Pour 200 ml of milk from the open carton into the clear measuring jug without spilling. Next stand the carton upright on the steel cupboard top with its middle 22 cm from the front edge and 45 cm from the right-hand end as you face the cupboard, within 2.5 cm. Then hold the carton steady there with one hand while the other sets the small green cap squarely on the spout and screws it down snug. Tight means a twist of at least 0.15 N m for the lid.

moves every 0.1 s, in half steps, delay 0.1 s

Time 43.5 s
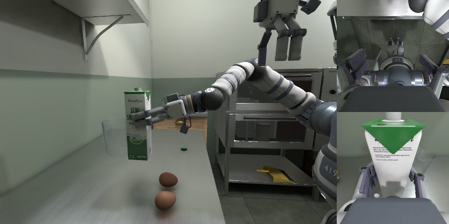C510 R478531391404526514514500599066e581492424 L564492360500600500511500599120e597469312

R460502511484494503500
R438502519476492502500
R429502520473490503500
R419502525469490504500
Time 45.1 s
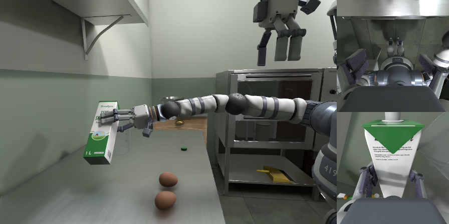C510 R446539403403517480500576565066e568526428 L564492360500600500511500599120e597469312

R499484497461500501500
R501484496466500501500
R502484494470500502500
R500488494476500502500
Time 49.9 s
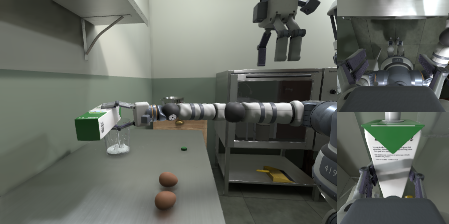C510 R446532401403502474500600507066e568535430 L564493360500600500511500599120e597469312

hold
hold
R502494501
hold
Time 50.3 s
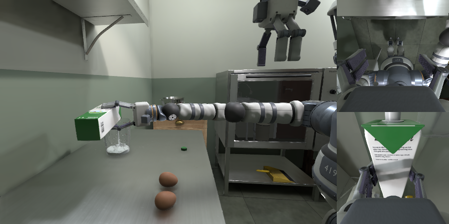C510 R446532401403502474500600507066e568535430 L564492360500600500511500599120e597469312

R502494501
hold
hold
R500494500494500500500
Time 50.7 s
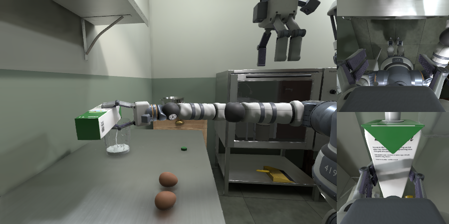C510 R446531401403502474500600507066e568535431 L564492360500600500511500599120e597469312

R500492500491500501500
hold
R500494500496500501500
hold
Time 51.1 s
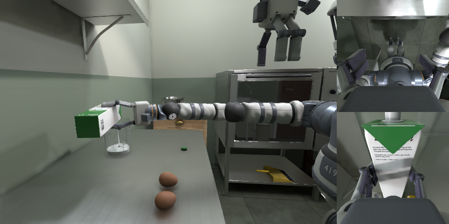C510 R446531401403501474500600503066e568535430 L564492360500600500511500599120e597469312

R502494501497500501500
hold
hold
R500496500
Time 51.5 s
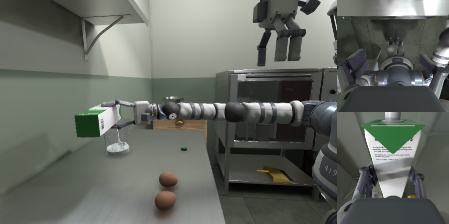C510 R446531401403501474500600502066e568535431 L564492360500600500511500599120e597469312

hold
hold
hold
hold
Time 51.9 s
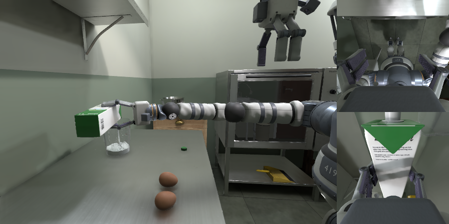C510 R446531401403501474500600502066e568535430 L564492360500600500511500599120e597469312

hold
hold
hold
hold
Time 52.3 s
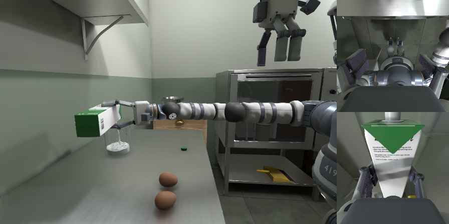C510 R446531401403501474500600502066e568535430 L564492360500600500511500599120e597469312

hold
hold
hold
hold
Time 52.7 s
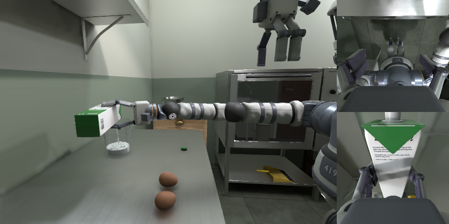C510 R446531401403501474500600502066e568535430 L564492360500600500511500599120e597469312

R500498500
R500506500512500502500
R501512498527500501500
R502518501538500501500
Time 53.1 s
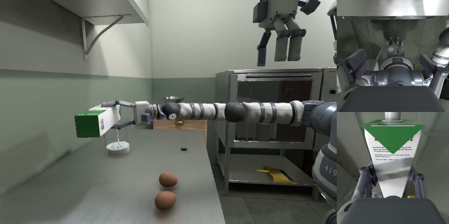C510 R446531401403501474500600505066e568535430 L564492360500600500511500599120e597469312

R501518503538500501500
R502520507540500501500
R500516506540498501500
R500516506540500501500e499470496
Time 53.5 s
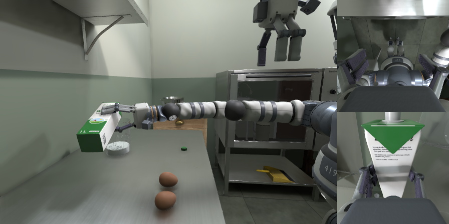C510 R446536402403508476500595532066e568532431 L564493360500600500511500599120e597469312

R500512506538500501500e499474491
R501512503540500499500
R500502500540500501500
R501496496540500501500
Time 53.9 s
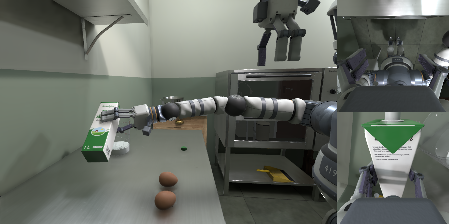C510 R446539403404515478500582558066e568527429 L563492360500600500511500599120e597469312

R502488494538500501500
R515478495537504496500
R530468498535512496500
R553456506534520495500e524422528
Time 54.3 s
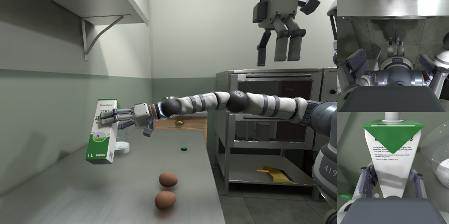C510 R447538402404522485501562579066e568522427 L563493360500600500511500599120e597469312

R568452511529524495500
R577454517526528492500
R578464515526528492500
R578472515526530492500
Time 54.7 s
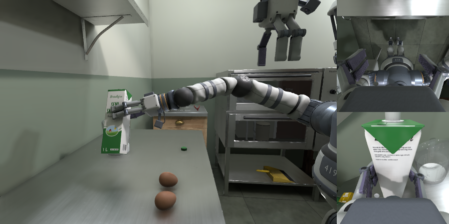C510 R459530404404527505517542589066e574506432 L564492360500600500511500599120e597469312

R578482515528530493500
R578496515528530493500
R577506517528530493500
R578514515526530492500
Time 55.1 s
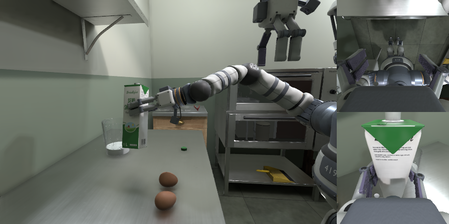C510 R475527407409530530537522590066e580495429 L564492360500600500511500599120e597469312

R576520514526528492500
R558538510521522495500e496500475
R540554508514516496500
R518560504
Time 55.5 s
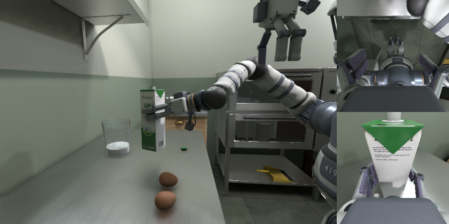C510 R489532409418527550553504585066e582491424 L564492360500600500511500599120e597469312

R506548500
R503532497
R503522497500500500500
R503516499
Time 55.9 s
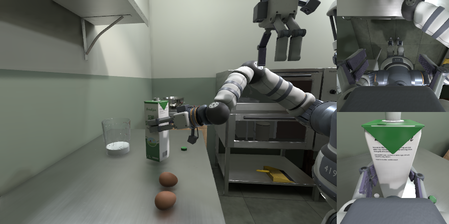C510 R491542410420527554556501583066e579495422 L564492360500600500511500599120e597469312

R500512500
R500506500502500501500
hold
hold
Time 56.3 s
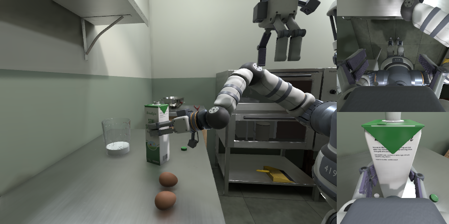C510 R491545410420526554556501583066e578496421 L564492360500600500511500599120e597469312

hold
R500502500503500499534
hold
hold
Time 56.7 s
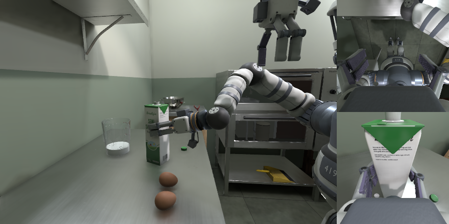C510 R491545410420526554556500583066e578496421 L564493360500600500511500599120e597469312

R501502503500500500500
hold
hold
R509498493
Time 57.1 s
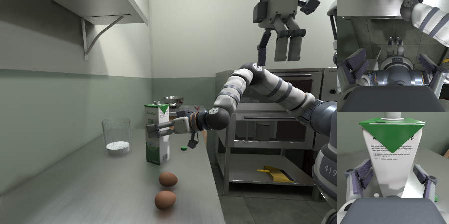C510 R491545410420526554556500583100e578497421 L564493360500600500511500599120e597469312

R533498478
R558500467499498497495e513480498
R573504475499490491500
R572510496499482485489
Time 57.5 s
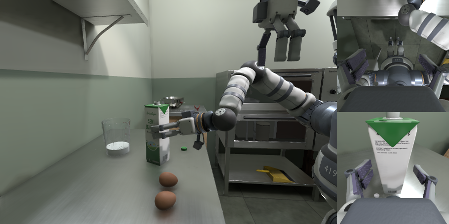C510 R497545406420526553555500583100e579494420 L564493360500600500511500599120e597469312

R558516521498474480500
R547518536496470475488
R540518542496470475500
R540518544497470473494
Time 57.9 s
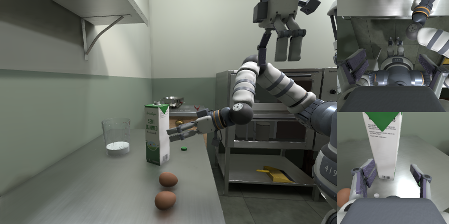C510 R509548408416537540541495591083e586488432 L564493360500600500511500599120e597469312

R536518542496470475500
R529518544496470475494
R523518544496470475500
R518520545497470473494
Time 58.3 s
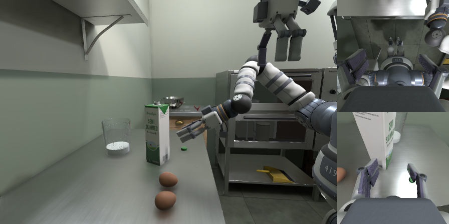C510 R516552417417551521520492598070e597486451 L564493360500600500511500599120e597469312

R514520545497468473500
R509518548496468475494
R502518549496470475500e539514539
R497516550498470476494e527518531
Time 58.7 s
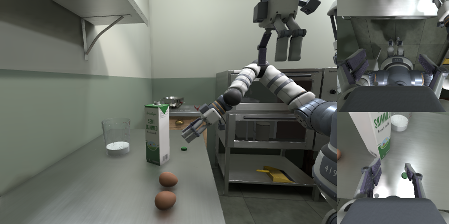C510 R519556426425566502497493600057e608489464 L564492360500600500511500599120e597469312

R493516549498470476500e517522529
R495520545497470478500e505536534
R497526539498474482497
R501538528498480487500
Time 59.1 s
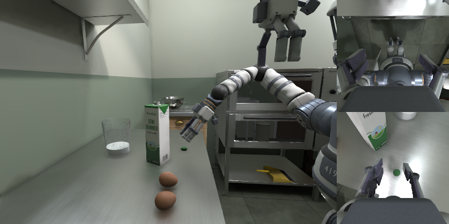C510 R518559435437576487476498597051e612494471 L564492360500600500511500599120e597469312

R502546513
R499538504
R501522498
hold
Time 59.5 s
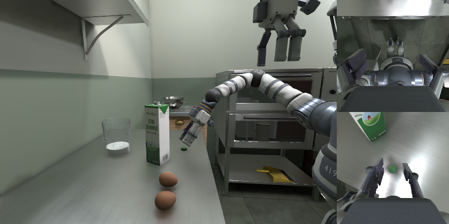C510 R518567439443580480468500595048e610500474 L564493360500600500511500599120e597469312

hold
hold
hold
hold
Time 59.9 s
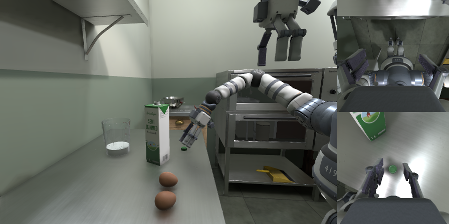C510 R518567439443580481468500595048e610500474 L564492360500600500511500599120e597469312

R499500502
R499502502
hold
hold
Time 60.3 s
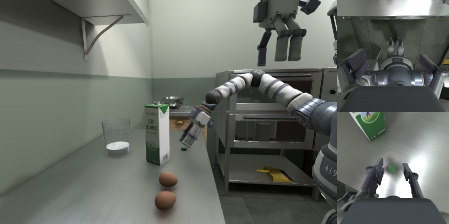C510 R518568439443580481468500595048e610500474 L564492360500600500511500599120e597469312

hold
R498502499
R499512497
R499520497
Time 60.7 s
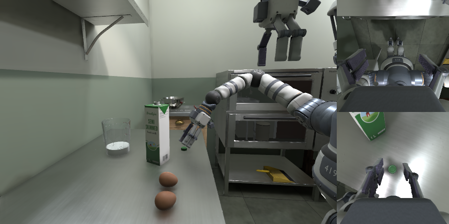C510 R518568439443580481468500595048e610500474 L564492360500600500511500599120e597469312

R501522498
R500516500
R502512501
R502510501
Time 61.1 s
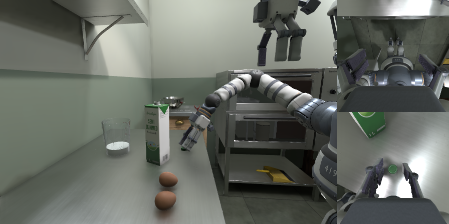C510 R517572439443580481468500595048e608501474 L564492360500600500511500599120e597469312

R500508500
R500506500501500498476
hold
R500504500
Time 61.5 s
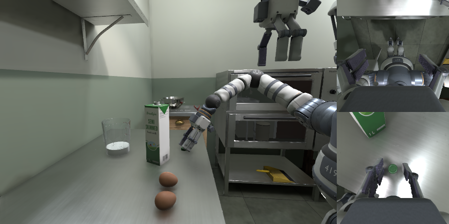C510 R517572438443580480468500595048e608501474 L564492360500600500511500599120e597469312

hold
R500502500
R499502504
R499502504502500501496
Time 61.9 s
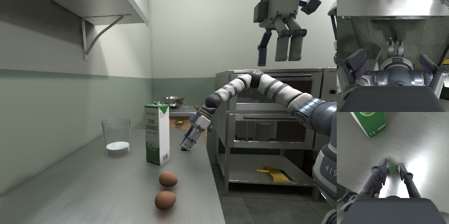C510 R518572438443580480468501595026e608501474 L564492360500600500511500599120e597469312

hold
hold
hold
R499484502
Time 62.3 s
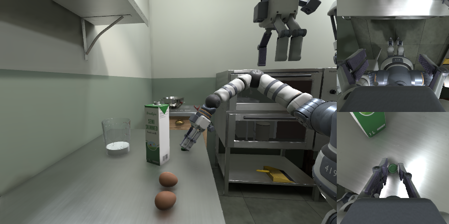C510 R518572438443580481468500595026e608501474 L564492360500600500511500599120e597469312

R499464502
R498444499
R501438498
R500444500
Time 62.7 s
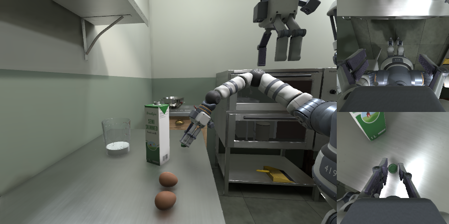C510 R518566439443580481468500595026e610499473 L564492360500600500511500599120e597469312

R498456499
R498476499
hold
hold
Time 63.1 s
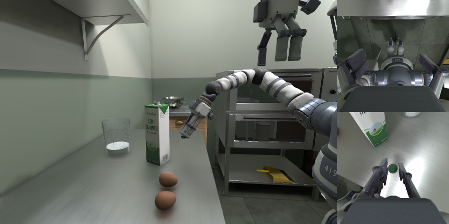C510 R517557439443580481468500595026e612497473 L564492360500600500511500599120e597469312

hold
hold
hold
R500502500
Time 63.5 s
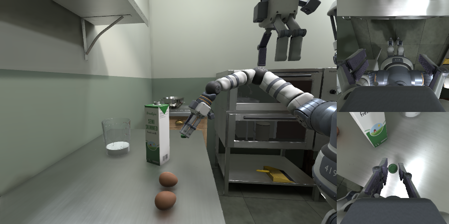C510 R517557438443580481468500595026e612497473 L564492360500600500511500599120e597469312

hold
hold
hold
R495474490500498500500 L481518512505504510500
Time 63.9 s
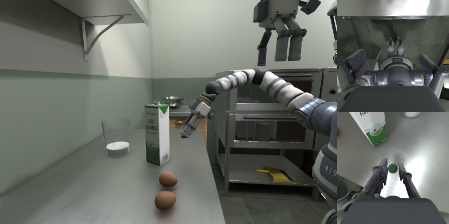C510 R517557438443580481468500595026e612497473 L564492360500600500511500599120e597469312

R490446480500494500500 L462536525507508522500
R485418469500492500500e491482484 L445552536510510531500
R485410465500490500500e486482478 L439560540513512534500e486506467
R484404462500490500500e484478473 L433564544515514537500e469516462
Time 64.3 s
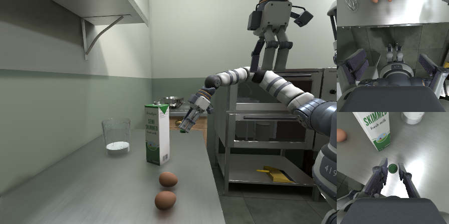C510 R516548435444580479465500594026e611495471 L558498364488599504515498599120e597469310

R482402462500490500500 L433562544516514539500e461520465
R482400462500492500500 L433560546516514539500e473516474
R483402464499492502500 L435562547516514539500e482512479
R481402464499490502500 L435562547516512539500e486510486
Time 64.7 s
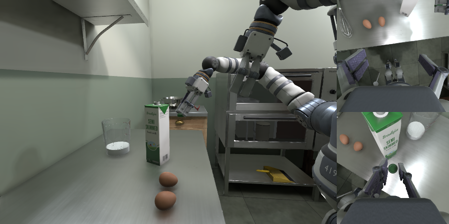C510 R513529428446580476459500591026e607490465 L545511373465593515525494597120e591472304

R473406461499490502500 L433562544518512540500
R451432459500490500500 L433564544516514539500
R429456462500492500500 L433562544516514539500
R423482471499494502500 L433562546516514539500e489506530
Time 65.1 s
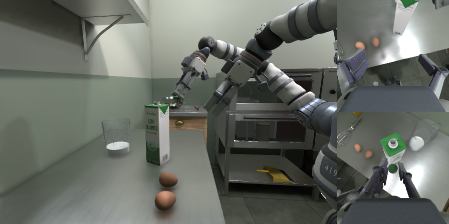C510 R508511420447580472453500588026e600486453 L532523382445579527535492593120e588474303

R433496479499496502500 L435560545516514539500e488508540
R459502490 L438560544516514539500e476518544
L440562545514514539500e454536541
R496500501e500502500 L439562546515514537500e426568525
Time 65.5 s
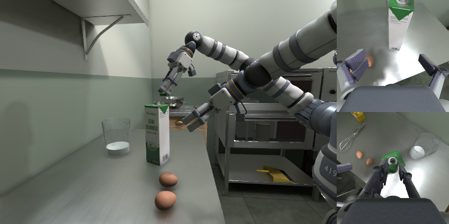C510 R495509415449580469449501586026e586491439 L518535391429559539545494589120e585476311

L441562547515514537500e409592512
L445554542515514535500e415598506
R500502500500500500500 L455544533513510530500
L474526519509506518500
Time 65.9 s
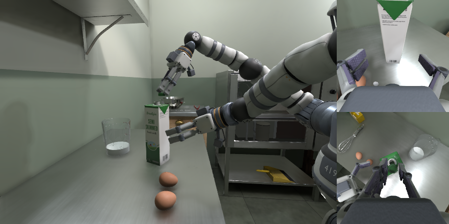C510 R495508415448580470450500586026e586491439 L507547399422538550554499584120e570491315

hold
hold
hold
hold
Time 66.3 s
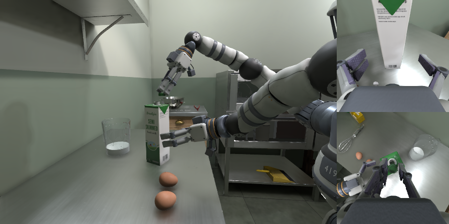C510 R495508415448580469450500586026e586491439 L504550402421530554556500583120e565498315

hold
R491506495500498500500 L481498512499500502492
R485510488 L464498523499498502485
R477516486500498500500 L453502530
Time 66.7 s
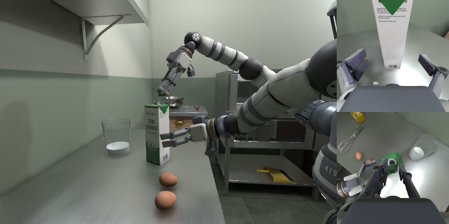C510 R495509415448580469449500586026e585491439 L503550402421529554556500583120e565498316

R479512486500498500500 L455502531500498500480
R485510488 L461498527502498501500
R491506490 L469498523
R496504494 L481500512500498500500
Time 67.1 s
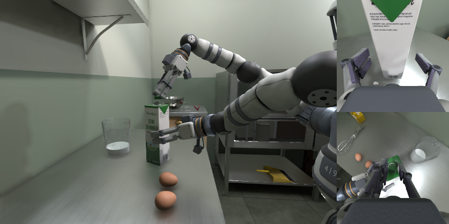C510 R491511413449580468448501585026e581494433 L494550408420529552555500584100e564503323

hold
R500500500
L502500501500500500464
R500500500500498500500
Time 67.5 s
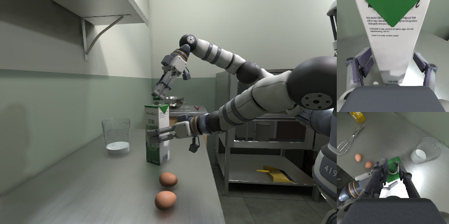C510 R490512412449580468448500586026e581495433 L491550410420529552554500584100e564504325

R500500500
hold
hold
hold
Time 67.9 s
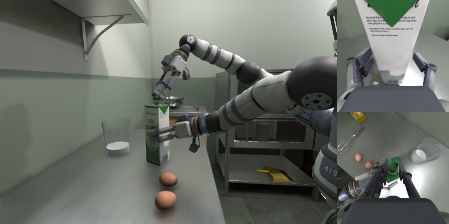C510 R490512412449580468447500585026e581495432 L492550410420529552554500584093e564504325

hold
hold
hold
L500502500500500500496
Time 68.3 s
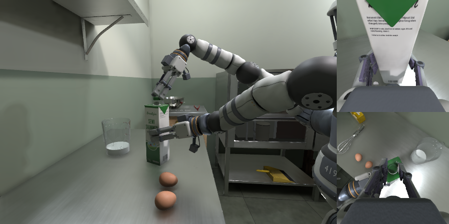C510 R490512412449580468447500585026e581495432 L492550410420529552554500584067e564504325

hold
hold
hold
hold
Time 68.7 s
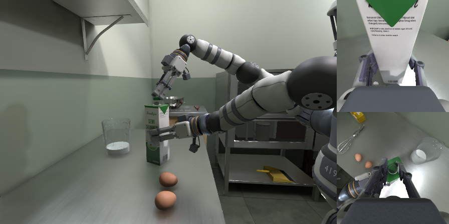C510 R490512412449580468447500585026e581495432 L492550410420529552554500584067e564504325

hold
R498502499
R498504499
R498508499
